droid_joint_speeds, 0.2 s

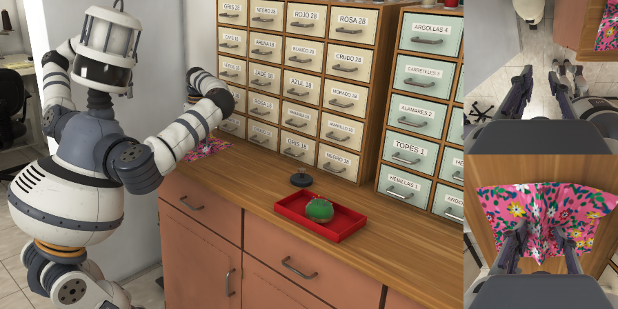R joints 135 1 82 73 -68 -90 -20, 436 44 879, 0 0 -100, 100 0 0, 49. L joints 170 61 75 105 -54 -115 48, 319 300 1030, 0 0 -100, 0 -100 0, 30. Torso joints 370. Camera -454 -1087 1462, 62 67 -40, 73 -68 0

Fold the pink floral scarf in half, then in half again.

[0.00, 0.00, -0.01, 0.01, 0.00, 0.01, 0.03, 0.45, 0.00, 0.00, 0.00, 0.00, 0.00, 0.00, 0.00, 0.75, 0.000]
